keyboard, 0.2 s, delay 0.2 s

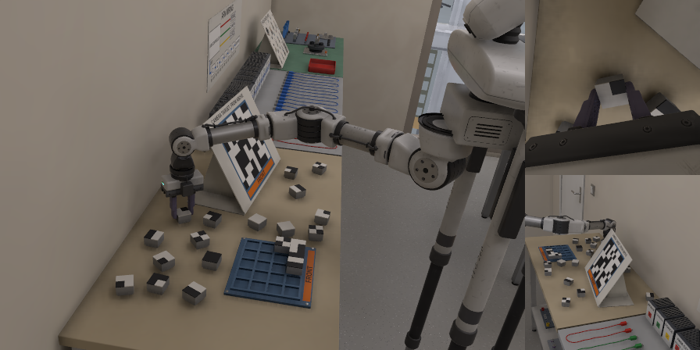R -175 788 1227, 0 100 0, 87 0 49, 40. Base. Camera 818, 3 47 88, 100 -7 0

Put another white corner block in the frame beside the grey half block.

> d41 r17 s30 q8 x10
